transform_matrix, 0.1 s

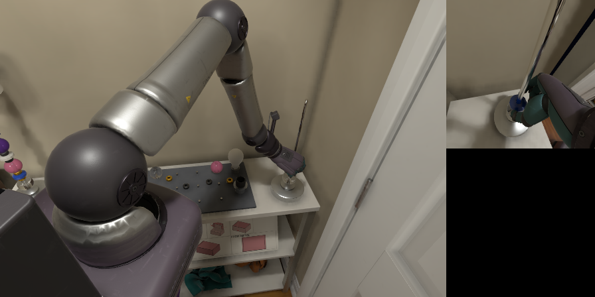R 600 -247 119, 42 -7 -91, -17 -99 0, 23, tips 15 20 124, 15 71 126, 6 45 64, -10 43 57, -22 41 52. Base. Camera -117 -219 765, 74 23 -64, 30 -95 0
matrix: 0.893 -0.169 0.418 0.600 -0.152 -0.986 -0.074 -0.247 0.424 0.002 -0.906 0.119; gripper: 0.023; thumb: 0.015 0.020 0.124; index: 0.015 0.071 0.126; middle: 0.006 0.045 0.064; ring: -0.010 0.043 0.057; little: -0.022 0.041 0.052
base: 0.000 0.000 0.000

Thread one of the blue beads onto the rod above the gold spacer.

matrix: 0.893 -0.169 0.417 0.600 -0.152 -0.986 -0.074 -0.247 0.424 0.003 -0.906 0.119; gripper: 0.022; thumb: 0.016 0.020 0.124; index: 0.014 0.071 0.126; middle: 0.006 0.045 0.063; ring: -0.010 0.043 0.056; little: -0.022 0.041 0.051
